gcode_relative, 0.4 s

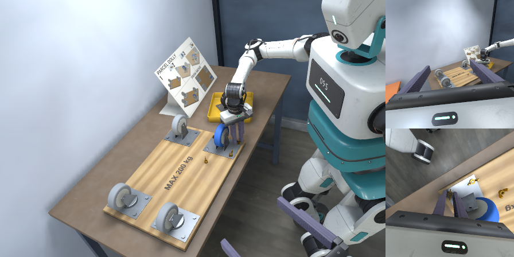R 372 -229 49, 0 0 -100, 96 28 0, 21. L 461 406 427, 46 -89 -7, -89 -46 3, 128. Base. Camera 536 686 919, 2 -77 -64, -98 10 -15

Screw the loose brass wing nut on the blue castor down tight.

T1 G91 G1 X-0.4 Y-0.2 Z-0.4 A0.0 B0.0 C0.0 S0.0
